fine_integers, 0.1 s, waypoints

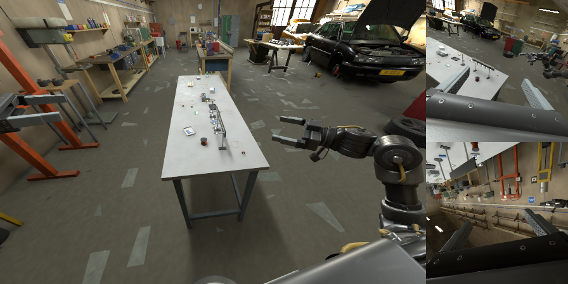R 480 -366 330, 72 69 -10, -70 71 -9, 110. L 556 273 459, 33 -93 -15, -94 -33 0, 110. Base. Camera 132 -22 625, 74 -20 -65, -26 -97 0
48012,-36642,32998,-7080,15432,5053,11000,55573,27335,45891,15761,-11221,13653,11000,0,0,0

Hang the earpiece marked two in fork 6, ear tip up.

47986,-36642,33014,-7078,15435,5053,11000,55537,27417,45873,15766,-11221,13655,11000,1,0,1631
